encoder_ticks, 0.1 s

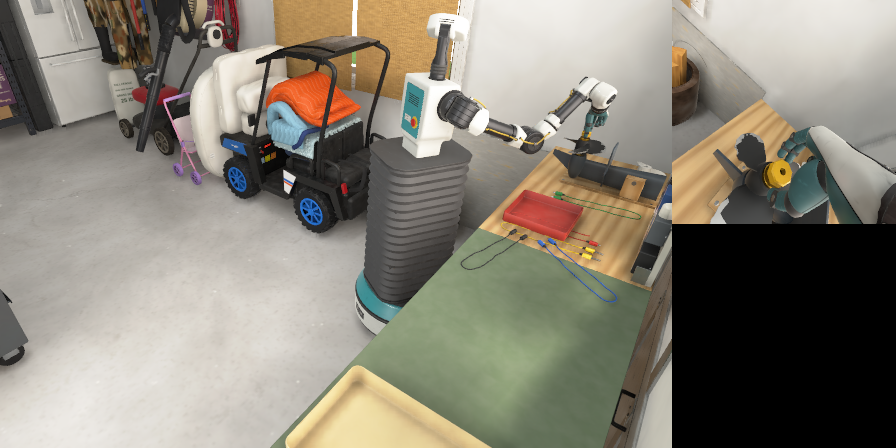R joints 64 8 75 30 -105 -29, 649 -225 1048, 0 0 -100, 78 62 0, 43, tips 15 17 125, 24 76 125, 7 75 125, -10 41 63, -22 39 57. Torso joints 310. Base. Camera -983 -1558 1784, 29 78 -55, 94 -34 0
2780,2138,2904,2389,851,1724,43,15,17,125,24,76,125,7,75,125,-10,41,63,-22,39,57,310,0,0,2048

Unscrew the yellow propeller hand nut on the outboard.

2730,2056,2984,2101,891,1998,43,15,17,125,23,76,125,7,75,126,-10,40,65,-21,39,59,310,0,0,2048
